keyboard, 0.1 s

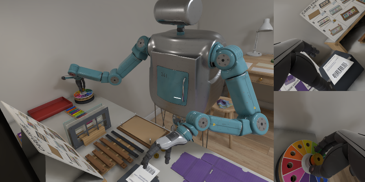R -470 585 1230, 0 100 0, -2 0 100, 37, tips 13 21 124, 24 73 126, 6 74 125. L 31 549 471, -41 88 -24, 76 48 44, 96, tips 15 12 123, 21 -106 124, 4 -106 125. Base. Camera 1496, -3 46 89, 100 8 0

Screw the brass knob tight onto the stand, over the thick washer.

R> a1 q11 z2
